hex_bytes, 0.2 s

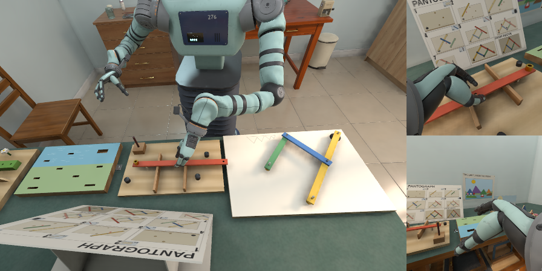R -377 423 597, 45 57 -69, -61 -37 -70, 81, tips 13 -10 103, 18 89 104, 3 90 105. L -123 519 347, -53 85 1, 1 -1 100, 14, tips 13 -21 104, 13 -58 105, 5 -36 62. Base. Camera 1380, -5 75 66, 100 7 0

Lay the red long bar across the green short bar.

8008008008008008000008008008008008008008008008007B67F8870800800800D35800800800800800800800800800800800800
